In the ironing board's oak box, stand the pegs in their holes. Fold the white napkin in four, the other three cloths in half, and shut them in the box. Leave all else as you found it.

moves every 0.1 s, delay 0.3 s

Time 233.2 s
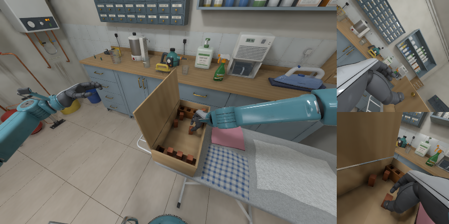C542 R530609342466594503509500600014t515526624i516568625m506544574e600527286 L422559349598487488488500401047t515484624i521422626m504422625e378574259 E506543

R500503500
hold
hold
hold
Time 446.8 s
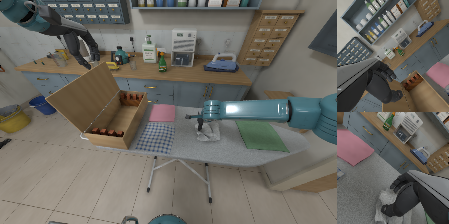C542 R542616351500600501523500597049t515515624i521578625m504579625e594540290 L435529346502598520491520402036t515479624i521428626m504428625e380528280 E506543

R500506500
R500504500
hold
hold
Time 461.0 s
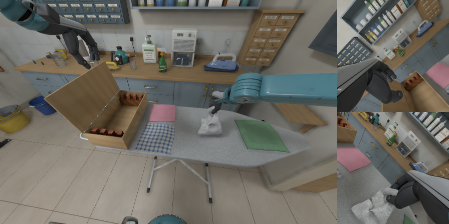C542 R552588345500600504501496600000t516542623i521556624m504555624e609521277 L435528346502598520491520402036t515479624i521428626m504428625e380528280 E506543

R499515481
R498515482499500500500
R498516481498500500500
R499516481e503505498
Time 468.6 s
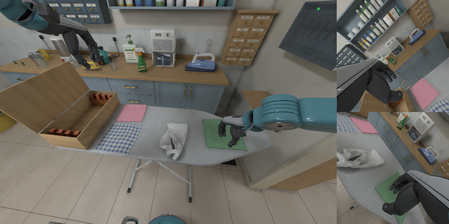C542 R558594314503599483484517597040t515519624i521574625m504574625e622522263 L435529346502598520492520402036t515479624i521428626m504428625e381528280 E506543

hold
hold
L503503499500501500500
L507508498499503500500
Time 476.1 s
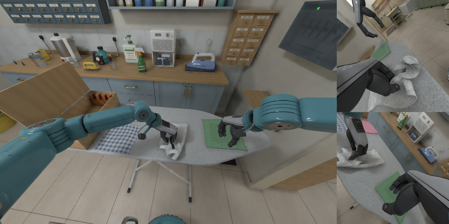C542 R558594314503599483484517597040t515519624i521574625m504574625e622522263 L499619328500600500400500491000t516461625i521445625m504451626e411567297 E506543

Lt500498499i500507498
Lt500490497i499507498m501505498
Lt501484494i498510496m501506497
Lt501479492i498512495m501507496
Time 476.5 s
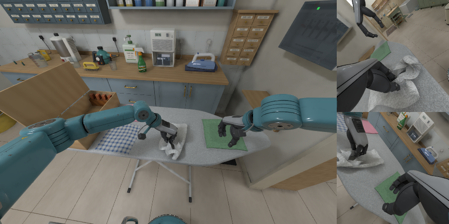C542 R558594314503599483484517597040t515519624i521574625m504574625e622522263 L499619328500600500400500491000t516460626i522447626m504451627e411567297 E506543

hold
hold
hold
hold
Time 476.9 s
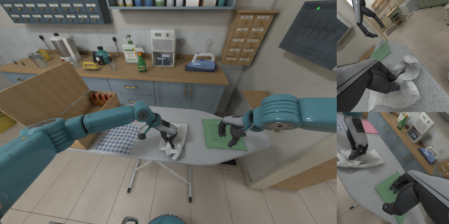C542 R558594314503599483484517597040t515519624i521574625m504574625e622522263 L499619328500600500400500491000t516460625i522448626m504451626e411567297 E506543

hold
L500498500
L500495501
L499490502
L499487503
L499485504
L500484504
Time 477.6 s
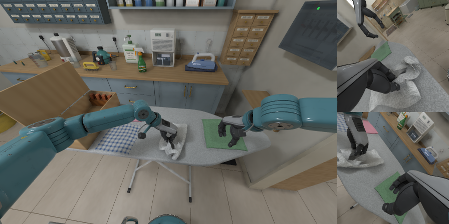C542 R558594314503599483484517597040t515519624i521574625m504574625e622522263 L499618328500600500400500491000t516460625i522448626m504451626e411567297 E506543

L499483504
L499483505e499489504
L499483507
L500482510
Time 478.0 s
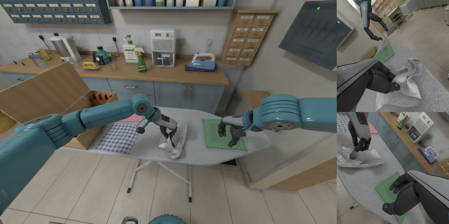C542 R558594314503599483484517597040t515519624i521574625m504574625e622522263 L499611330500600500400500491000t516460625i522448626m504451626e411564298 E506543

L501481512
L501480514
L501480515
L501480515
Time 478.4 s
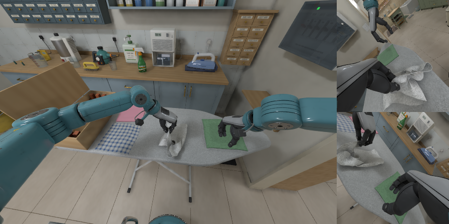C542 R558594314503599483484517597040t515519624i521574625m504574625e622522263 L499603334500600500400500491000t516460625i522448626m504451626e412559301 E506543

L501481514
L501481514
L501482513
L502484512
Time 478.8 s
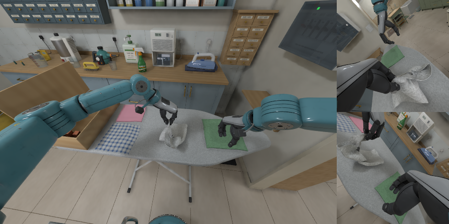C542 R558594314503599483484517597040t515519624i521574625m504574625e622522263 L499595339500600500400500491000t516460625i522448626m504451626e414556303 E506543

L502484511
L503484510
L503484510
L502485510
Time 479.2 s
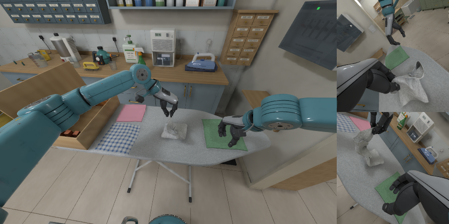C542 R558594314503599483484517597040t515519624i521574625m504574625e622522263 L500588345500600500400500491000t516460625i522448626m504451626e418552305 E506543

L502484510
L502486510
L502489507
L501493504
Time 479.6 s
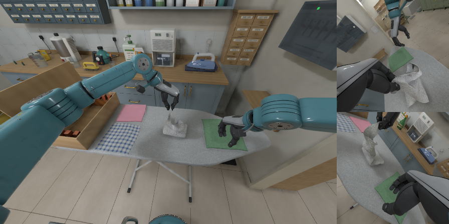C542 R558594314503599483484517597040t515519624i521574625m504574625e622522263 L501580349500600500400500491000t516460625i522447626m504451626e423547307 E506543

L500497502
hold
hold
hold
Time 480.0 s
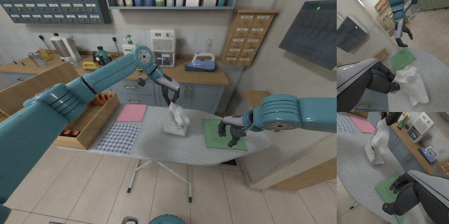C542 R558594314503599483484517597040t515519624i521574625m504574625e622522263 L501577352500600500400500491000t516460625i522447626m504451626e425545308 E506543

hold
hold
hold
hold
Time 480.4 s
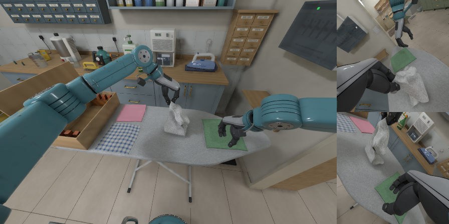C542 R558594314503599483484517597040t515519624i521574625m504574625e622522263 L501577352500600500400500491000t516460625i522447626m504451626e425545308 E506543

hold
hold
hold
hold
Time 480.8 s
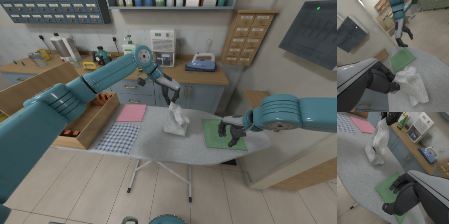C542 R558594314503599483484517597040t515519624i521574625m504574625e622522263 L501577352500600500400500491000t516460625i522447626m504451626e425545308 E506543

L500497500
L500493500e499493500
L501487499
L501483499
L501480499
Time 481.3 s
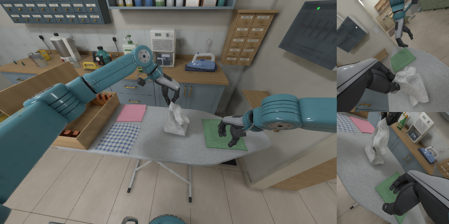C542 R558594314503599483484517597040t515519624i521574625m504574625e622522263 L501576352500600500400500491000t516460625i522447626m504451626e425544308 E506543

L501478499
L501478499
L501478499
L501478499
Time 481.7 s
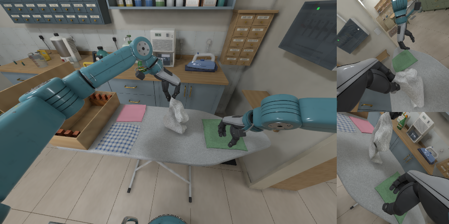C542 R558594314503599483484517597040t515519624i521574625m504574625e622522263 L502569351500600500400500491000t516460625i522447626m504451626e426540308 E506543

L501478499
L501479499
L501479499
L500479499
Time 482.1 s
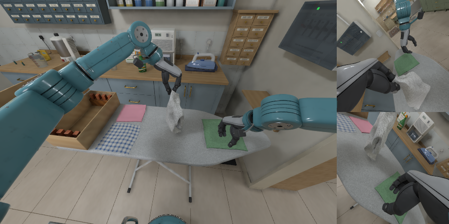C542 R558594314503599483484517597040t515519624i521574625m504574625e622522263 L502559351500600500400500491000t516460625i522447626m504451626e428535308 E506543

L500480499
L501486499
L501491500
L500496500
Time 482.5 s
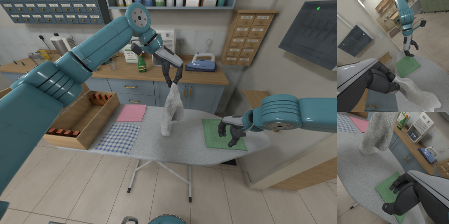C542 R558594314503599483484517597040t515519624i521574625m504574625e622522263 L502551350500600500400500491000t516460625i522447626m504451626e429531308 E506543

hold
hold
hold
hold
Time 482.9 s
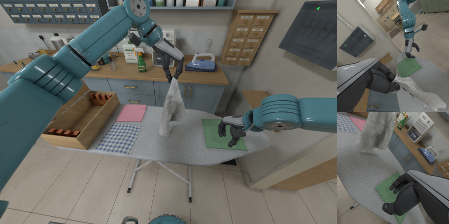C542 R558594314503599483484517597040t515519624i521574625m504574625e622522263 L503547350500600500400500491000t516460625i522447626m504451626e430528308 E506543

hold
hold
hold
hold
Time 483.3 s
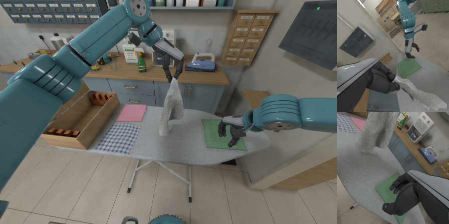C542 R558594314503599483484517597040t515519624i521574625m504574625e622522263 L502547350500600500400500491000t516460625i522447626m504451626e430528308 E506543

hold
hold
hold
hold
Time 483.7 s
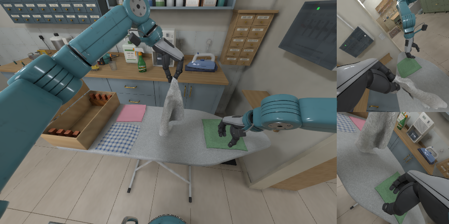C542 R558594314503599483484517597040t515519624i521574625m504574625e622522263 L502547350500600500400500491000t516460625i522447626m504451626e430528308 E506543

hold
hold
hold
hold
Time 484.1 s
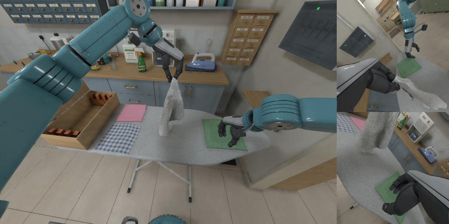C542 R558594314503599483484517597040t515519624i521574625m504574625e622522263 L502547350500600500400500491000t516460625i522447626m504451626e430529308 E506543

R502499500 L498498502
R505497500501499500500t500501500 L495496504
R508494500502498500500i500499500 L492493506e497492498
R511492500503497501500i500501500 L489491508
R514492500503496501500i500499500m500499500 L486490510
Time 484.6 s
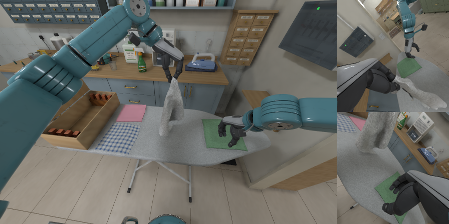C542 R558594314503599483484517597040t515519624i521574625m504574625e622522262 L502547351500600500400500491000t516460625i522447626m504451626e430528308 E506543

R515491499503496500500t500501500i500499500 L486489510
R514491499503497500500t500504500i500497500 L485490511
R513491500502497501500t500501500i500499500m500499500 L485490511
R511493500502497501500t500504500i500498500m500498500 L485493512
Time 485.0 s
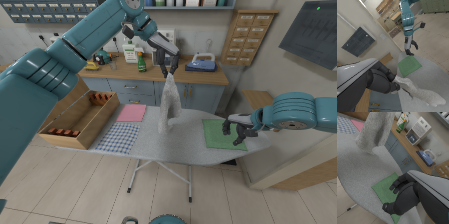C542 R563591314502599487480513597039t515520624i521574625m504574625e626523256 L498543354500600500400500491000t516460625i522447626m504451626e430525308 E506543

R509495500502498500500t500499500i500500501m500499500 L485496513
R505497500i500500501 L484499514
Ri500501500 L483502515
R501500500i500500499 L484504515
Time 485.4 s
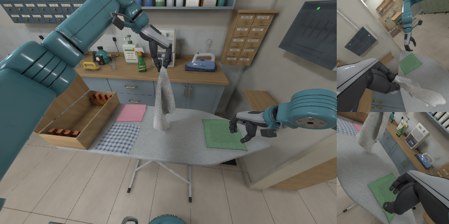C542 R568587314502600491475509596034t515523624i521572625m504572625e629525248 L490539359500600500400500491000t516460625i522447626m504451626e432521307 E506543

L485505514
L489508510
R500500500 L494511505
L498514501
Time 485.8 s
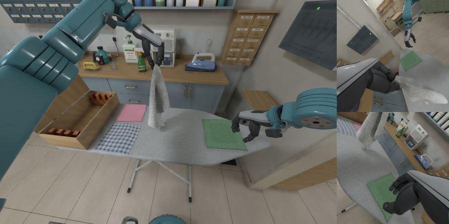C542 R570587314502600492475509596035t515522624i521572625m504572625e630525248 L483540365500600500400500491000t516460625i522447626m504451626e435520307 E506543

L501515497
L504516495
L504517494
L505517493
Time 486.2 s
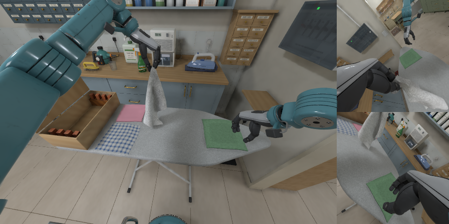C542 R570587314502600492475509596035t515522624i521572625m504572625e630525248 L481545367500600500400500491000t516460625i522447626m504451626e432523308 E506543

L505517493
L507518491e488512499
L508519488e486512498
L509519486
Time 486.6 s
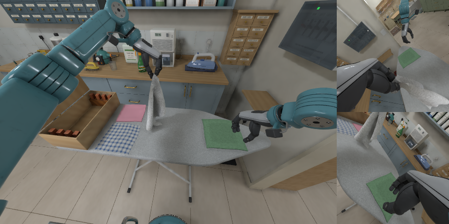C542 R570587314502600492475509596035t515522624i521572625m504572625e630525248 L483552364500600500400500491000t516460625i522447626m504451626e427530308 E506543

L510520485
L511520485
L511519485500499499500
L511519485
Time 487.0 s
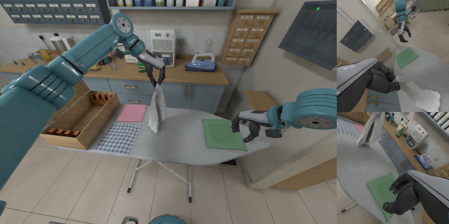C542 R570587314502600492475509596035t515522624i521572625m504572625e630525248 L486559360500600500400500491000t516460625i522447626m504451626e423534308 E506543

L511520484
L511520485
L511520485
L511519484500499500500
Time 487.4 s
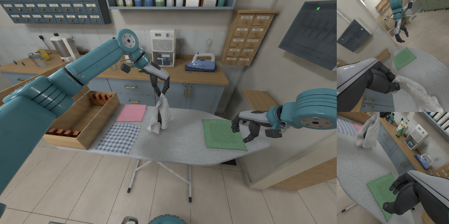C542 R570587314502600491475509596035t515522624i521572625m504572625e630525248 L492569353500600500400500490000t516460625i522447626m504451626e418542306 E506543

L511519484
L511520485
L511520485e498507499
L511520484
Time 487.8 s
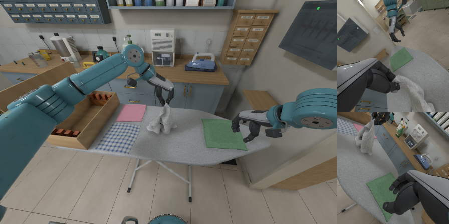C542 R570587314502600492475509596035t515522624i521572625m504572625e630525248 L496577346500600500401500490000t516460625i522447626m504451626e417547305 E506543

L510519485500499500500
L511519485
L511520484
L511519484
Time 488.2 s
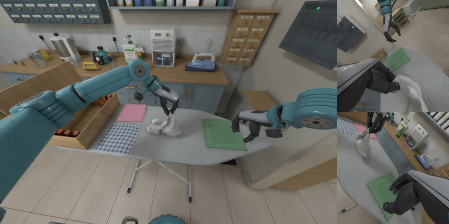C542 R570587314502600491475509596035t515522624i521572625m504572625e630525248 L500584340500600500401500489000t516460625i522447626m504451626e416549305 E506543

L511519484500499500500
L512519484
L512519484
L512519483500499500500
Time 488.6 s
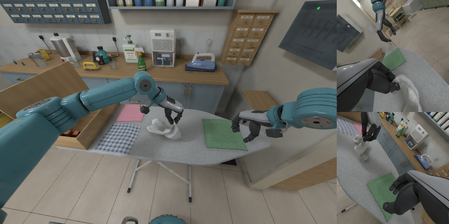C542 R570587314502600492475509596035t515522624i521572625m504572625e630525248 L505593334500600500401500489000t516460625i522447626m504451626e417554304 E506543

L512519482
L512519481500499500500
L512519482500499500500
L512518482500499500500
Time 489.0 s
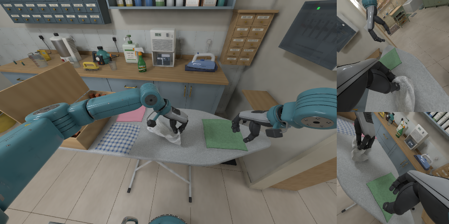C542 R570587314502600492475509596035t515522624i521572625m504572625e630525248 L511602326500600500401500487000t516460625i522447626m504451626e419559303 E506543

L512517483500499500500
L511516484500499500500
L510515486
L508513488
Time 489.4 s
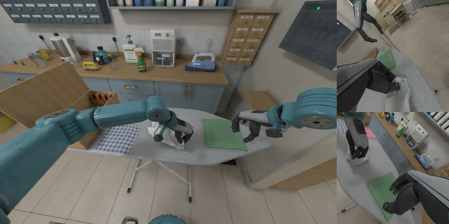C542 R570587314502600492475509596035t515522624i521572625m504572625e630525248 L515609319500600500401500486000t516460625i522447626m504451626e421563302 E506543

L506510490
L505507493
L503504496
L501502498
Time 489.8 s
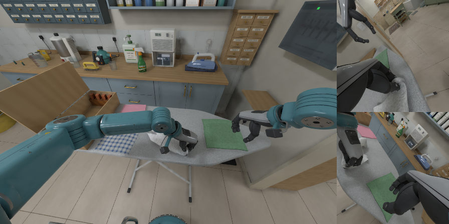C542 R570587314502600492475509596035t515522624i521572625m504572625e630525248 L520615313500600500401500485000t516460625i522447626m504451626e424568301 E506543

hold
hold
hold
hold
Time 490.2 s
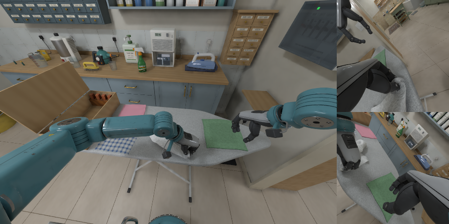C542 R570587314502600492475509596035t515522624i521572625m504572625e630525248 L521617311500600500401500485000t516460625i522447626m504451626e426569301 E506543

hold
Lt501483494i499510496m500505497
Lt500496497i499500498m500495498
Lt499510499i499487500m500483501
Lt499516499i499485499m500481499
Lt500517500i500485500m500485500
Lt500509500i500492500
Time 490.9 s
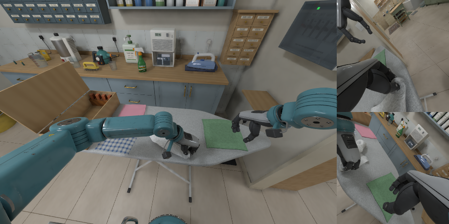C542 R570587314502600492475509596035t515522624i521572625m504572625e630525248 L521617311500600500401500485000t516460625i521446626m504449625e426569301 E506543

Li500497500
hold
hold
hold
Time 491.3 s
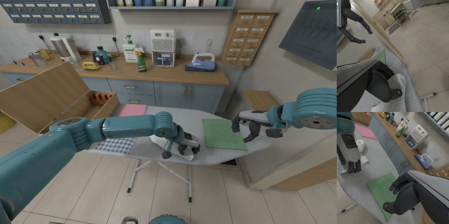C542 R570587314502600492475509596035t515522624i521572625m504572625e630525248 L521617311500600500401500485030t515475624i521431625m504431625e426569301 E506543

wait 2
L500497500
L500494500
L500488501e499491503
L499483501e499488504
L499481501500499500500e498488504
L497481502e497490504
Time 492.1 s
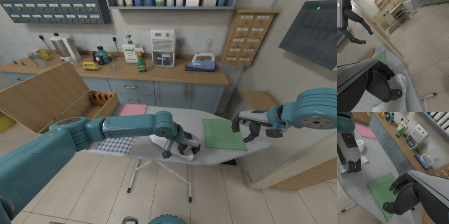C542 R570587314502600492475509596035t515522624i521572625m504572625e630525248 L521616311500600500401500485030t515476624i521430625m504431625e426569301 E506543

L493480506500498500500
L489481509500496500500
L483482513499494500500
L479482515499493500500
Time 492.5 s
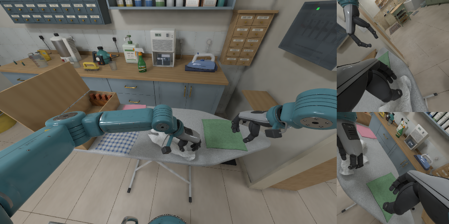C542 R570587314502600491475509596035t515522624i521572625m504572625e630525248 L520609312500600500401500484030t515476624i521430625m504431625e425564303 E506543

L477482518500492500500
L477483517500491500500
L476484517500491500500
L476483518500492500500
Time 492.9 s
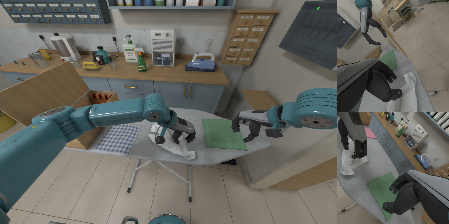C542 R570587314502600492475509596035t515522624i521572625m504572625e630525248 L514601317500600500403500476030t515476624i521430625m504431625e419560303 E506543

L476485518500492500500
L475487518500492501500
L473491517500493501500
L472494518500493500500
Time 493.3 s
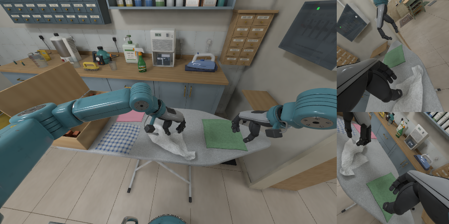C542 R570587314502600492475509596035t515522624i521572625m504572625e630525248 L504593324500600500407500464030t515476624i521430625m504431625e411556301 E506543

L472496518500493500500
L471497518500493500500
L471498519500493500500e483493491
L471498518500494500500
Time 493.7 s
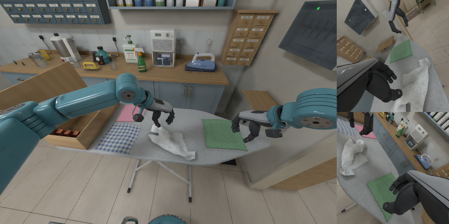C542 R570587314502600492475509596035t515522624i521572625m504572625e630525248 L492589332500600500411500454030t515476624i521430625m504431625e403553298 E506543

L471498518500494500500
L471498518500493500500
L472498517500493501500
L474498516500494501500
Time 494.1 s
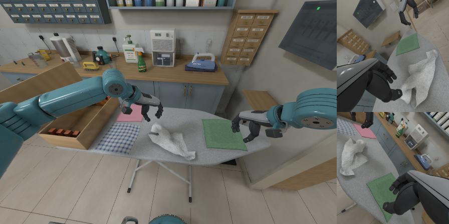C542 R570587314502600492475509596035t515522624i521572625m504572625e630525248 L478588340500600500417500445030t515476624i521430625m504431625e394550293 E506543

L481499512500496500500
L487500508500497500500
L494500504
hold
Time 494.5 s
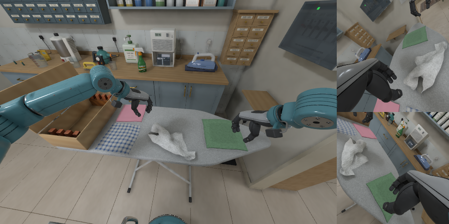C542 R570587314502600492475509596035t515522624i521572625m504572625e630525248 L468587346500600500422500438030t515476624i521430625m504431625e391550291 E506543

hold
R497501501499500500500 L501501499500499500500
R494503502498501500500i500501500 L502503497500497500500
R490506503496503500500i500499500 L504506495500495500500
